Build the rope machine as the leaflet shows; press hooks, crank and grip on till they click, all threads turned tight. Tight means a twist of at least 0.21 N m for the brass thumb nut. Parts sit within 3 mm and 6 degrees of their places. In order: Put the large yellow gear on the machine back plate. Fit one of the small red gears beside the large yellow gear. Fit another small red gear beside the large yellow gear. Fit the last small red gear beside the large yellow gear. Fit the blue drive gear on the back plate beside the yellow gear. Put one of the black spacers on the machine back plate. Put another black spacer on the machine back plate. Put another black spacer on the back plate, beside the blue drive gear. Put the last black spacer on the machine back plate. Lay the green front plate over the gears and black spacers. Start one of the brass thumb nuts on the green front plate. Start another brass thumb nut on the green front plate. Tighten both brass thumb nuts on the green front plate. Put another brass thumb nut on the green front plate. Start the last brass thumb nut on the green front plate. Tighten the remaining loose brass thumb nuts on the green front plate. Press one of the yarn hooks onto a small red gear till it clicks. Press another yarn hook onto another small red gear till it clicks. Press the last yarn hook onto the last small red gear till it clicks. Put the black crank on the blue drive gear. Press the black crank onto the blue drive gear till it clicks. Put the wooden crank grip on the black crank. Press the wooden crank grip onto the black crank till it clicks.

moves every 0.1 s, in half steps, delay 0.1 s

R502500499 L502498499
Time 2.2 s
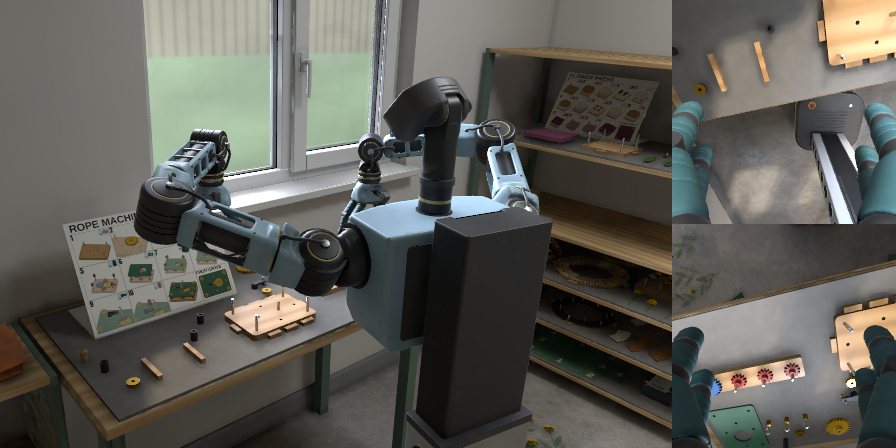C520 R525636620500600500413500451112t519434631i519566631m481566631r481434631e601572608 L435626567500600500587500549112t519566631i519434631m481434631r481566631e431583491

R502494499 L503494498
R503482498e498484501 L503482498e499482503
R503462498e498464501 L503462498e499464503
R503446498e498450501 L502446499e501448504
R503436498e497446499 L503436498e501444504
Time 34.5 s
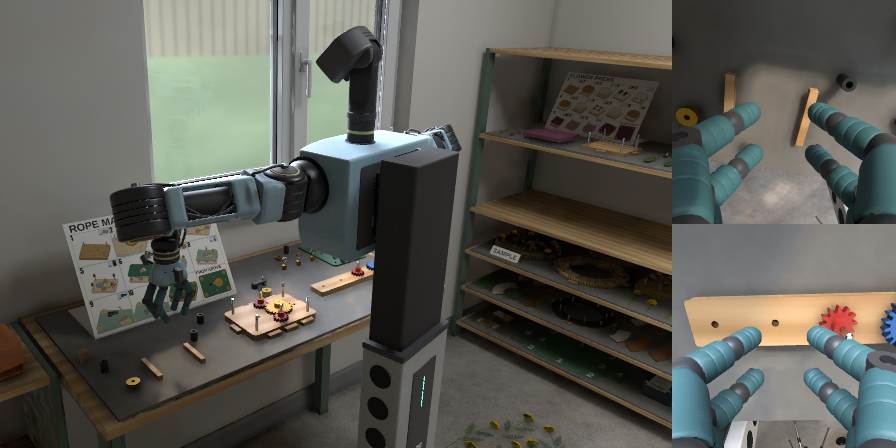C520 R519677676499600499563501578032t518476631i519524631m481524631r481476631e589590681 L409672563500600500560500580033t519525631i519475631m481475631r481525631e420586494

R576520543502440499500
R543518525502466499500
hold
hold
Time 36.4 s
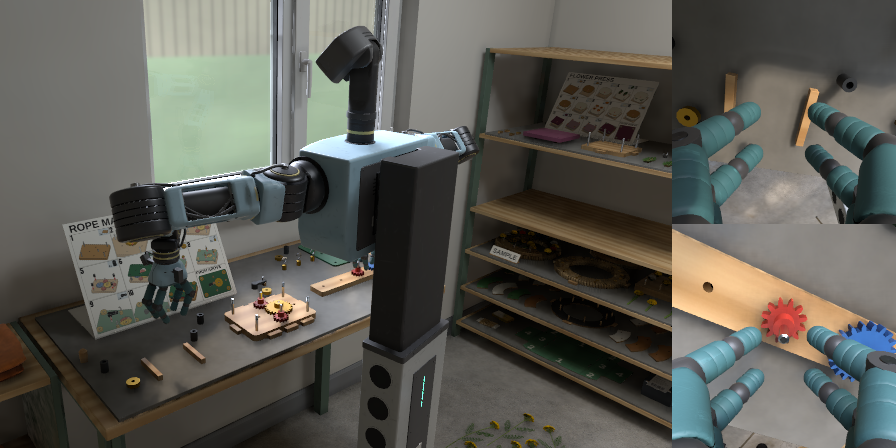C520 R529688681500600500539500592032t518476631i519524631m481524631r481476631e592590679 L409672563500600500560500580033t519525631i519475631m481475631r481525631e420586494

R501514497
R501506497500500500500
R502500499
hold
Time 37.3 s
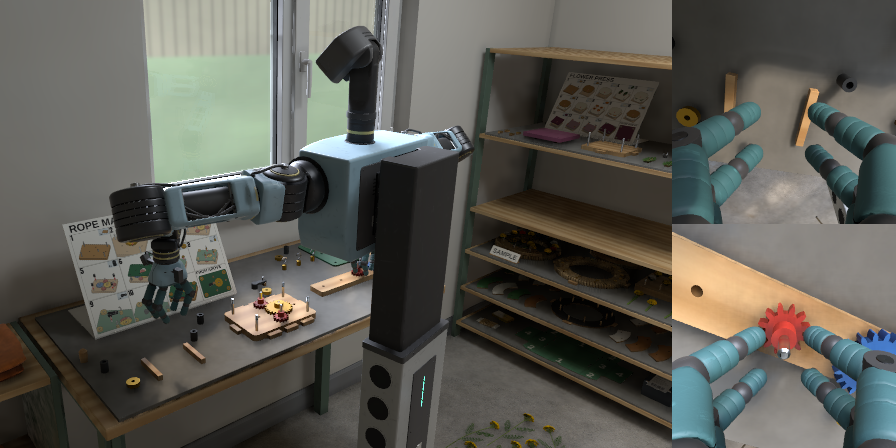C520 R529691681500600500539500592017t518484631i519518631m481517631r481483631e590590680 L409672563500600500560500580033t519525631i519475631m481475631r481525631e420586494

Rt500507497i500488495m500489496r500512495
R502496499t500513494i500478490m500482491r500519491
Rt500516492i500475487m500478488r500522488
R501492497i500476488m500485492r500515492
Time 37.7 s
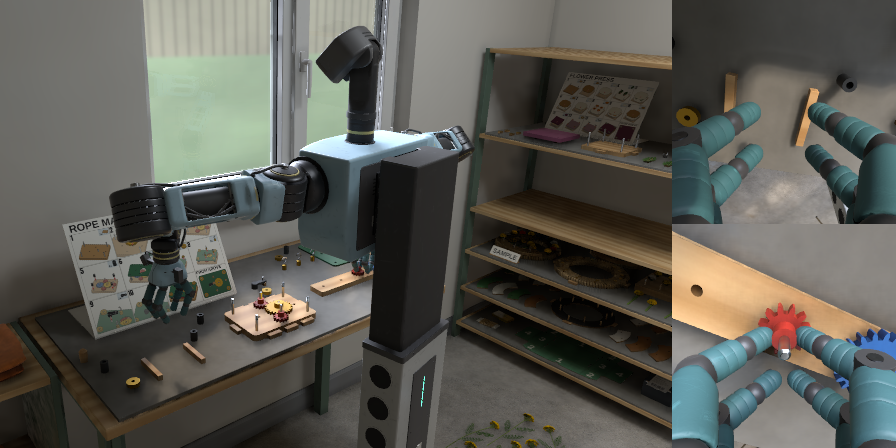C520 R529691681500600500539500592012t518486630i519515631m481506628r481495628e590590680 L409672563500600500560500580033t519525631i519475631m481475631r481525631e420586494

R501482497t500516493i500475488m500484492r500515492
R499468498i500475487
R499446498
R494428494500498500500
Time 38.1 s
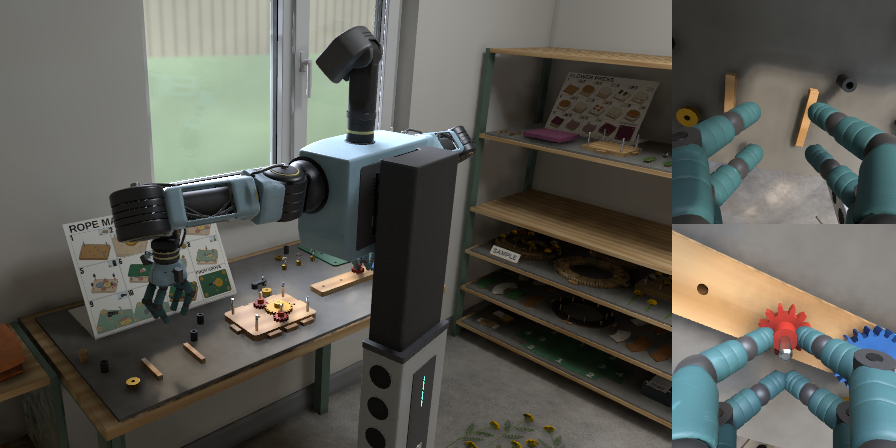C520 R529687681500600500539500592012t518487630i519515631m481505628r481495628e593589678 L409672563500600500560500580033t519525631i519475631m481475631r481525631e420586494

R476432482500492500500
R452450467500484500500
R424472450500474500500
R403488432499466498500
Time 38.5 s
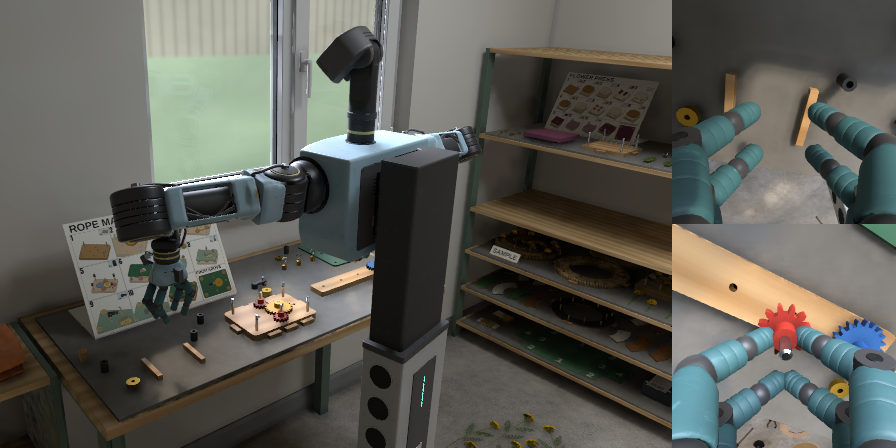C520 R523676677500600500534500594012t518487630i519515631m481505628r481495628e591589680 L409672563500600500560500580033t519525631i519475631m481475631r481525631e420586494

R394496419500462500500
R396498408500462500500
R403498401498462501500
R411498394498460501500
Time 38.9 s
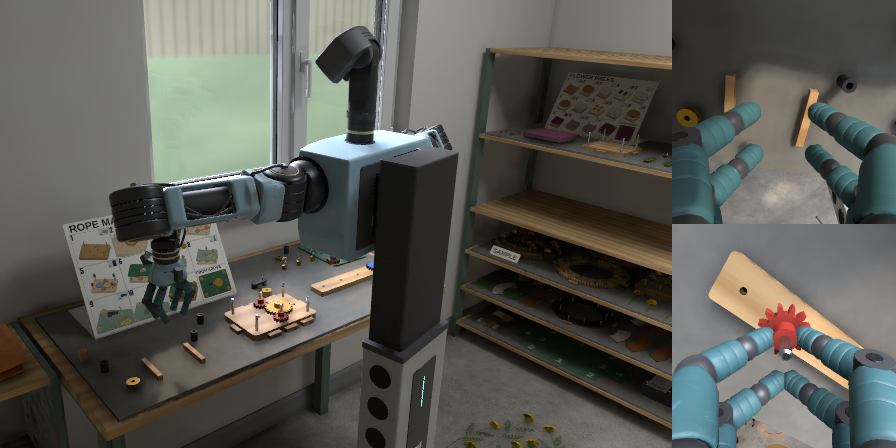C520 R505676664501600500512500599012t518487630i519515631m481505628r481495628e566592692 L409672563500600500560500580033t519525631i519475631m481475631r481525631e420586494

R421502387498460501500
R429508381499460503500
R437526379499462503500
R446544385498464501500
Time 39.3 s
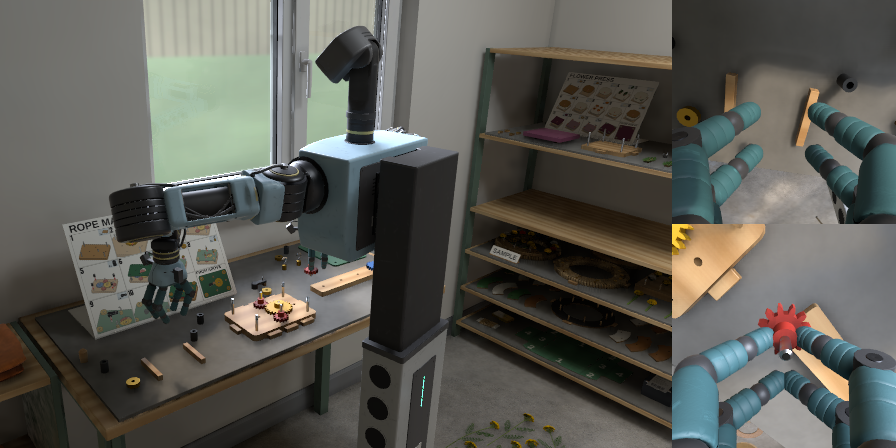C520 R490677644501600500487500599011t518487630i519515631m481505628r481495628e539597693 L409672563500600500560500580033t519525631i519475631m481475631r481525631e420586494

R460550407498472501500
R476544434498482501500e429534468
R490528466499490503500e463518481
Re486504493
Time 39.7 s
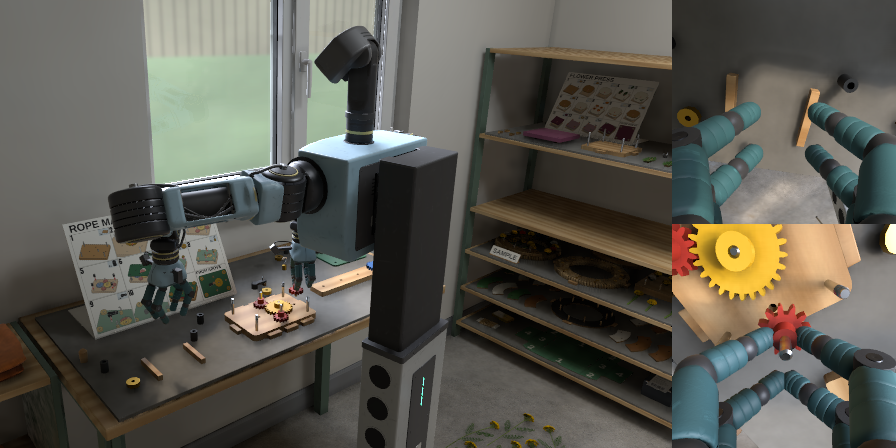C520 R483685629501600500472500596011t518487630i519515631m481505628r481495628e523604687 L409672563500600500560500580033t519525631i519475631m481475631r481525631e420586494

hold
R503500501498500501500
hold
hold
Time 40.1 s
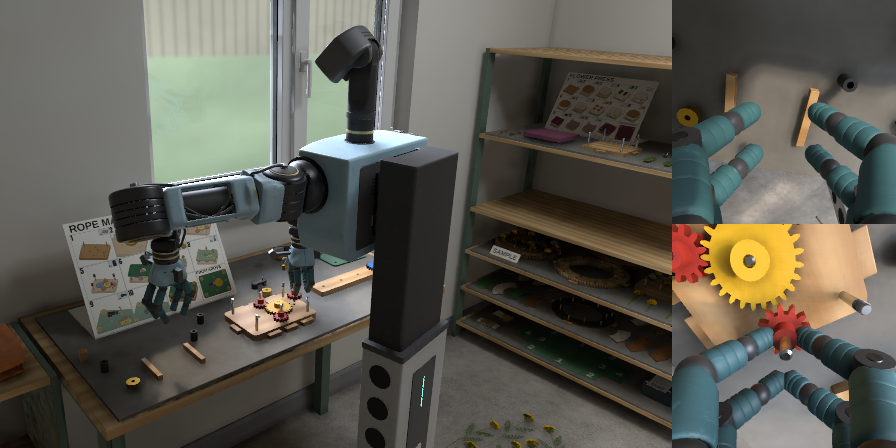C520 R483686628500600500470500595011t518487630i519515631m481505628r481495628e523604687 L409672563500600500560500580033t519525631i519475631m481475631r481525631e420586494

R500502500501498502500
R500506500504494502500
R500508500
R503510501
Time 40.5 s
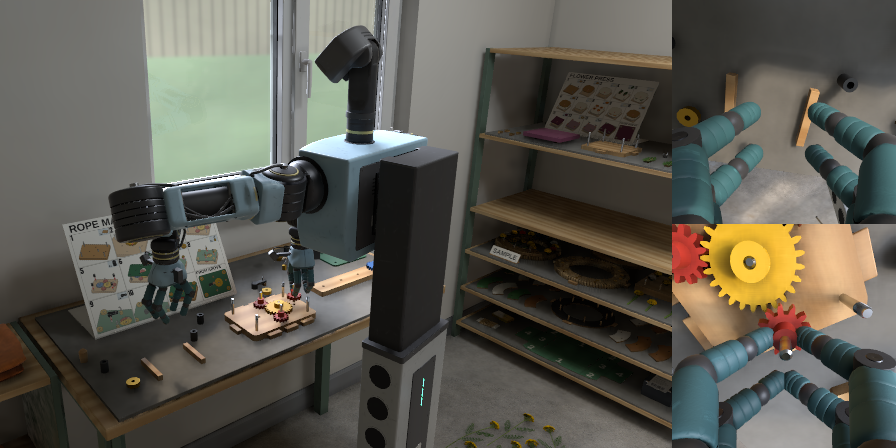C520 R482686628500600501468499595011t518487630i519515631m481505628r481495628e522604687 L409672563500600500560500580033t519525631i519475631m481475631r481525631e420586494

R503512501
R503512501500500500500
R502512499
R502512499
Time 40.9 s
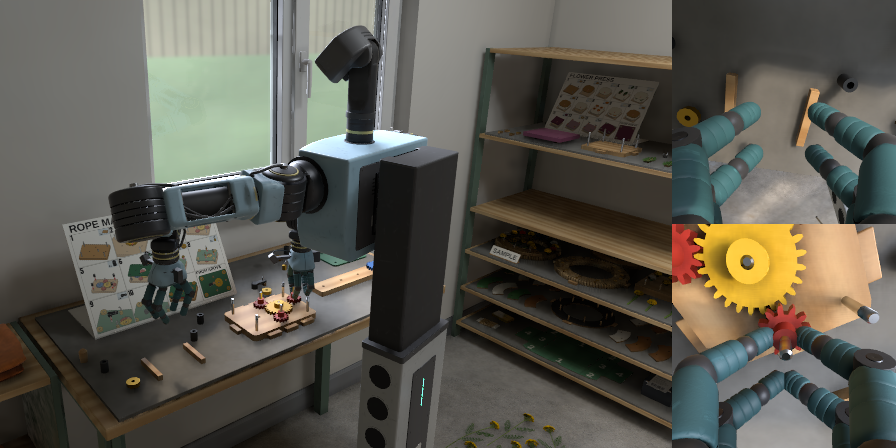C520 R482689628500600502468498595011t518487630i519515631m481505628r481495628e522605686 L409672563500600500560500580033t519525631i519475631m481475631r481525631e420586494

R503512501
R503512501
hold
hold
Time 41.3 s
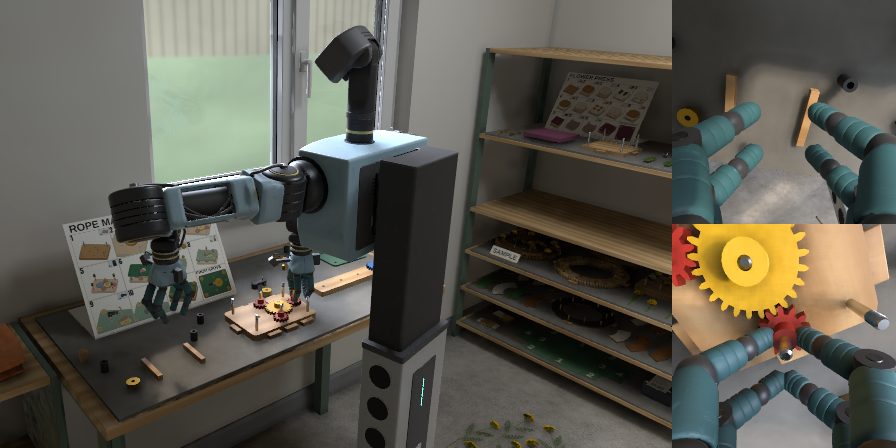C520 R482691628500600502468499595011t518487630i519515631m481505628r481495628e521606686 L409672563500600500560500580033t519525631i519475631m481475631r481525631e420586494

hold
hold
Rt500515494i500474486
hold
R504500502
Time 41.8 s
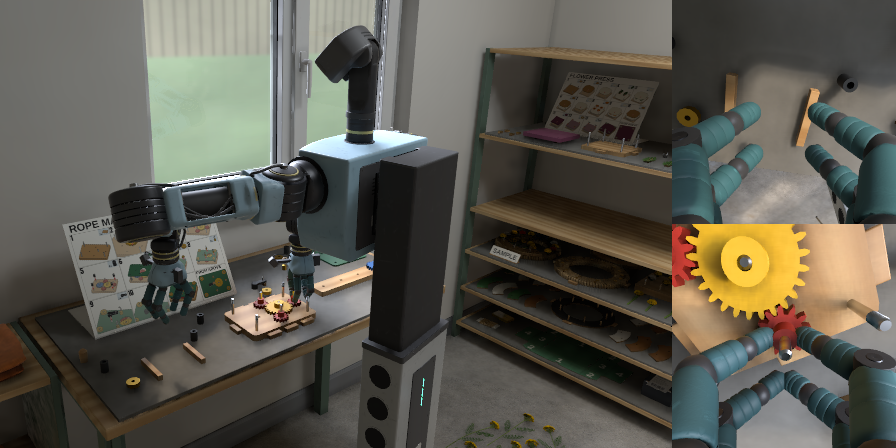C520 R482691628500600502468498595012t518486630i519514631m481505628r481495628e521606686 L409672563500600500560500580033t519525631i519475631m481475631r481525631e420586494

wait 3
Rt500508497i500486494m500492496r500508496
Rt500500499i500500501m500499500r500499500
Rt500498500i500502500m500502500r500498500
R503498501t500496500i500504500m500504500r500496500
R503486501t500491500i500509499m500512501r500489501
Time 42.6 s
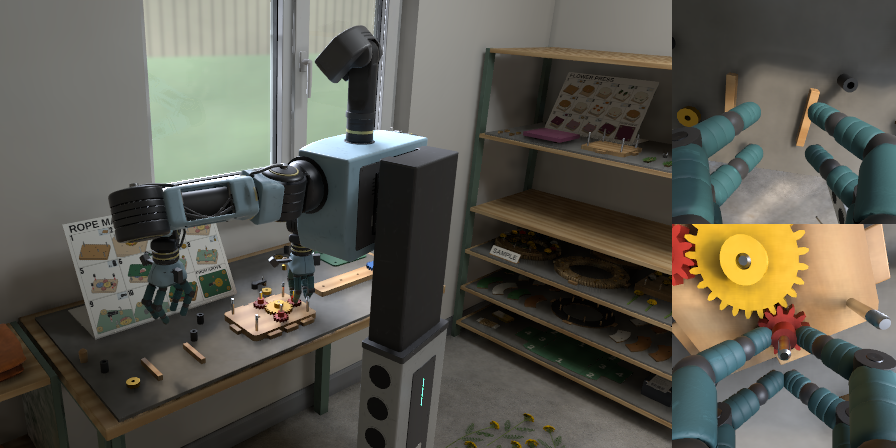C520 R483691628500600502468498595016t518484630i519516631m481507628r481492628e522606686 L409672563500600500560500580033t519525631i519475631m481475631r481525631e420586494

R503468501t500490501i500509500m500514502r500487502
R502444499t500495500i500506500m500513502r500488502
R503430501t500499501m500508502r500492502
R504440507500502500500m500505501r500495501
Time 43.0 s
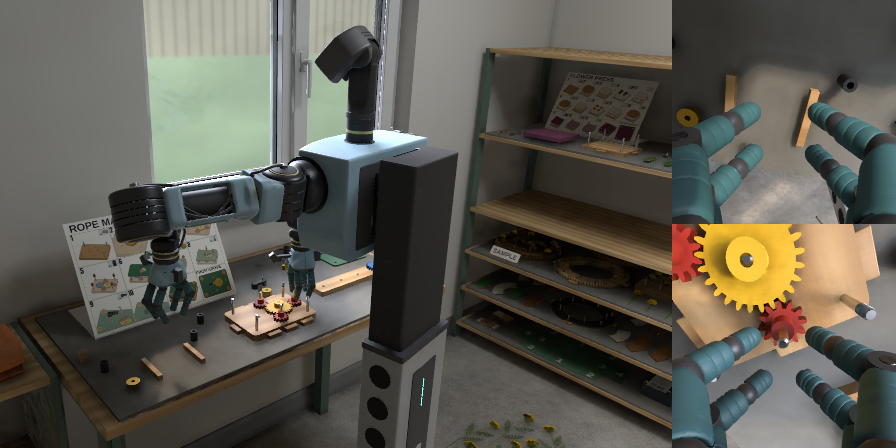C520 R483684628499600501468498595032t518475631i519524631m481520630r481480630e523602688 L409672563500600500560500580033t519525631i519475631m481475631r481525631e420586494

R511460517500508500500r500497501
R526480543500522500500
R542492571500536500500
R559498597499548498500
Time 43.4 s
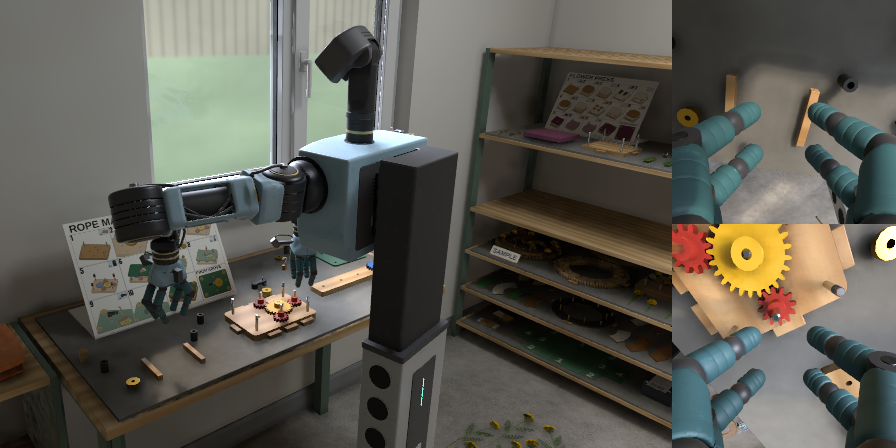C520 R485677633499600501476499597032t518476631i519524631m481523631r481477631e531599691 L409672563500600500560500580033t519525631i519475631m481475631r481525631e420586494

R571500611499556498500
R579500616500562500500
R583500615502564499500
R587500610502564499500
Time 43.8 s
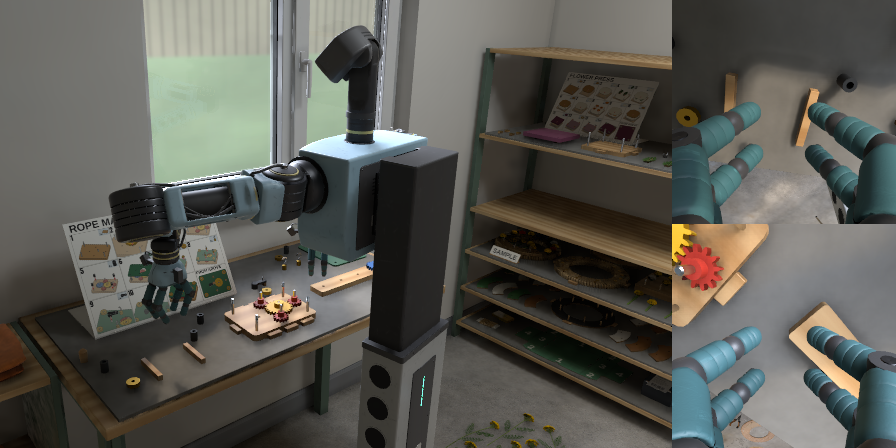C520 R497677652500600500510500600032t518476631i519524631m481524631r481477631e559595693 L409672563500600500560500580033t519525631i519475631m481475631r481525631e420586494

R592500607502564499500
R596500602500562500500
R601500599500562500500
R607500593500564500500
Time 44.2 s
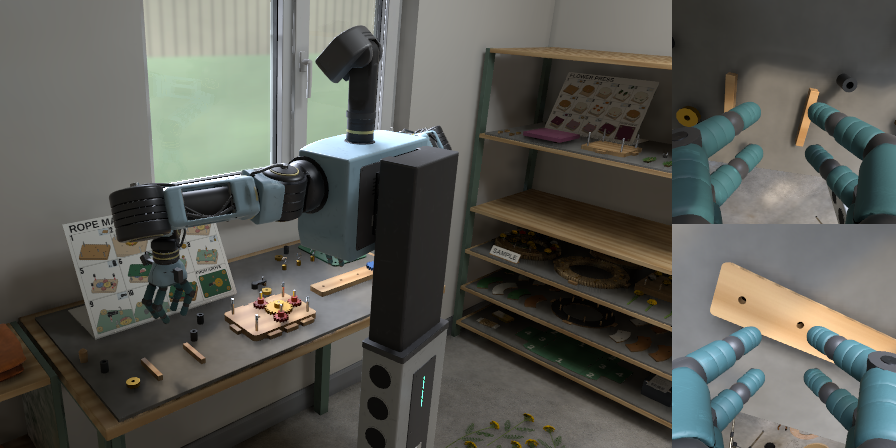C520 R513677671500600500547500588032t518476631i519524631m481524631r481477631e584590684 L409672563500600500560500580033t519525631i519475631m481475631r481525631e420586494

R610502588502564499500e598480423
R612502582502560499500e585486422
R604504575502556499500e567490432
R583510558500544500500e541492454
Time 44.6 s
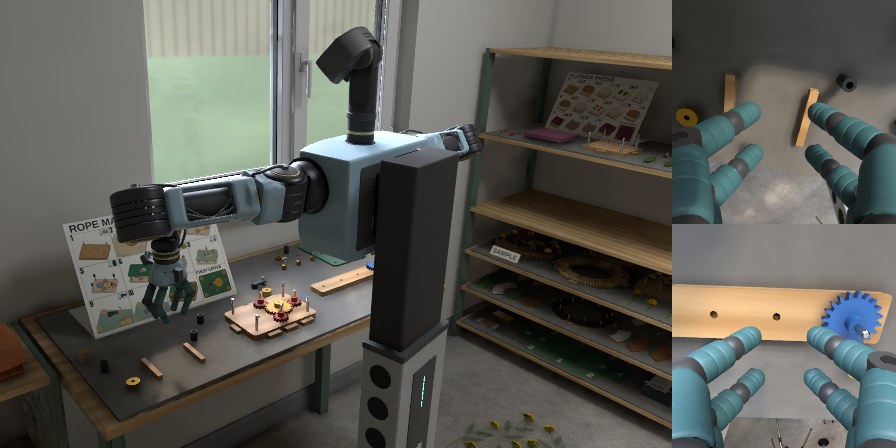C520 R533678686500600500577501564032t518476631i519524631m481524631r481477631e600586670 L409672563500600500560500580033t519525631i519475631m481475631r481525631e420587493

R558518541502532499500e521494477
R531516522e507498493
R514510507e503500501
R503502501500502500500e500502500
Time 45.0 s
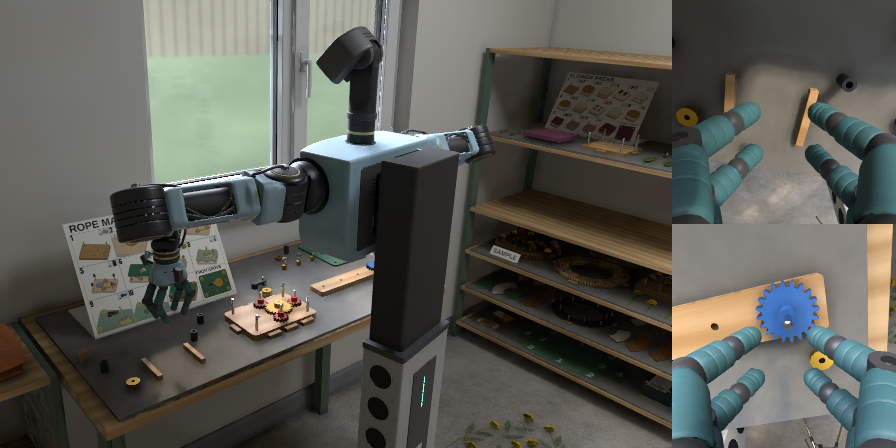C520 R543680693500600500587500549032t518476631i519524631m481524631r481477631e603586667 L409672563500600500560500580033t519525631i519475631m481475631r481525631e420586494

R501500497
R501498497500500500500
R502502499
R499512498
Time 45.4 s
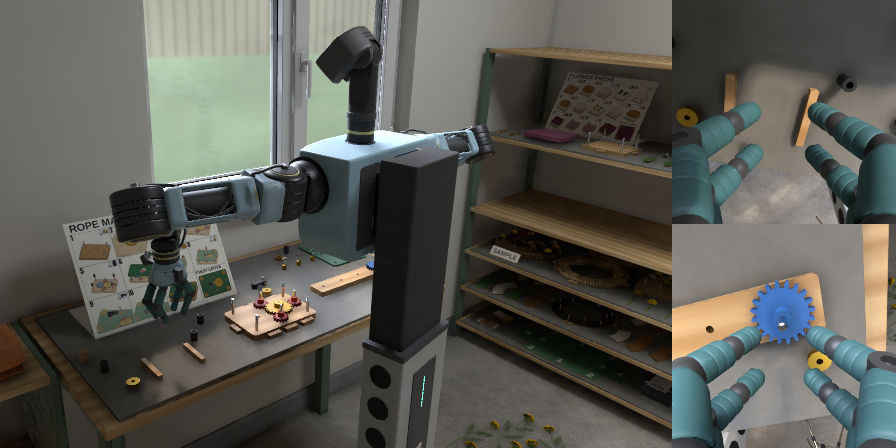C520 R543681693500600500587500549032t518476631i519524631m481524631r481477631e603586667 L409672563500600500560500580033t519525631i519475631m481475631r481525631e420586494

R498528497
R499540496
R501546497
R503540498
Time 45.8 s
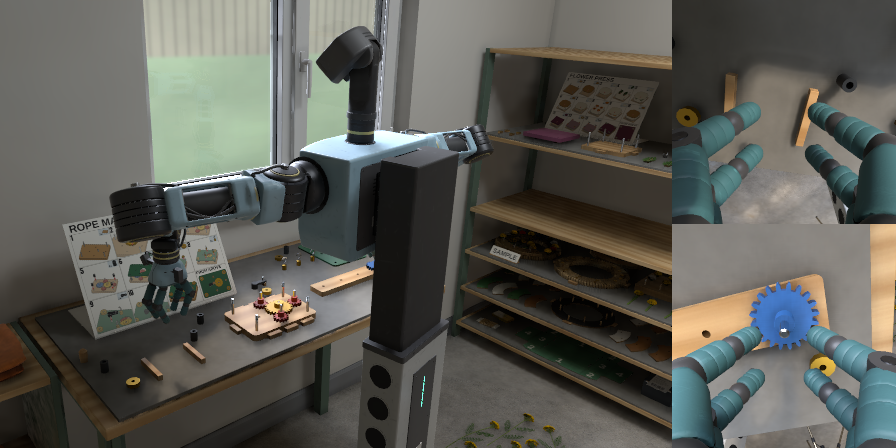C520 R542686693500600500587500549032t518476631i519524631m481524631r481477631e600587671 L409672563500600500560500580033t519525631i519475631m481475631r481525631e420586494

R502528499
R502514499
R502506499
hold
